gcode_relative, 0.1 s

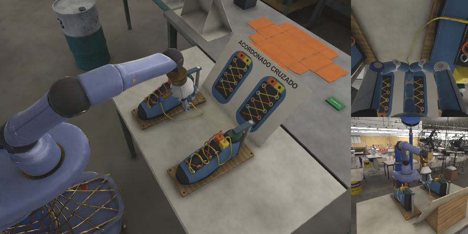R 642 -96 136, 27 0 -96, 46 88 13, 0, tips 0 -9 132, 8 5 132, -5 3 131. Base. Camera 282 -612 856, 31 53 -79, 86 -51 0

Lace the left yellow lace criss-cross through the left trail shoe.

G91 G1 X-16.1 Y-2.0 Z-20.3 A0.0 B0.0 C0.0 S0.0
